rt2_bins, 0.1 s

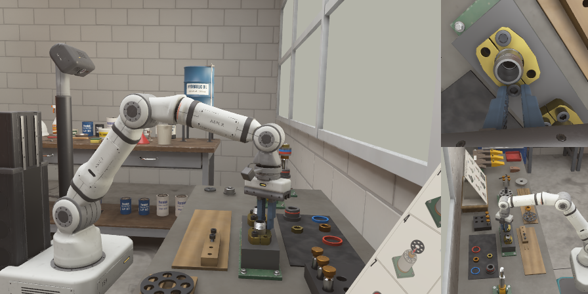R 658 -97 91, 0 0 -100, -90 44 0, 15. Base. Camera 679 -957 397, -16 98 -13, 99 17 2

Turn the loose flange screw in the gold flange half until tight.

0 129 127 128 128 128 83 229 128 128 128
